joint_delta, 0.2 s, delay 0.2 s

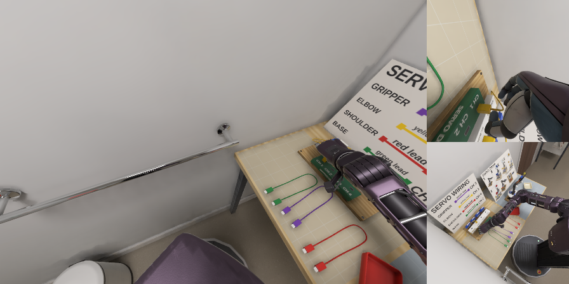R joints 62 33 -73 100 30 -53 -2, 597 -36 889, 58 -22 -78, 44 89 7, 15, tips 14 20 90, 14 59 92, 5 36 63, -9 34 55, -18 33 50. Torso joints 630. Base. Camera 107 50 1345, 46 43 -78, 67 -74 0

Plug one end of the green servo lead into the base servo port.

R532508515546639435501501t500499500i499500500m500500499r500499501l501500499
